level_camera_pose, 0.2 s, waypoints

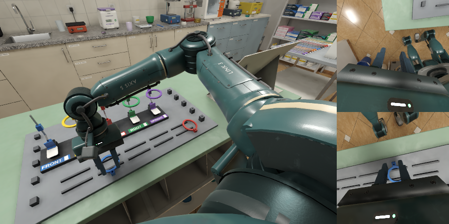R -170 401 229, 11 98 -18, -84 -1 -54, 29. L -431 216 -35, 0 100 0, 97 0 23, 40. Base. Head -43 40. Camera 465, 0 64 77, 100 0 0
R457600307511598482416499446029 L392554241500600500597500523040 B500500500 E500500

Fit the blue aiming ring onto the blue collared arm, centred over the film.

R457603307511598482416500446029 E501500
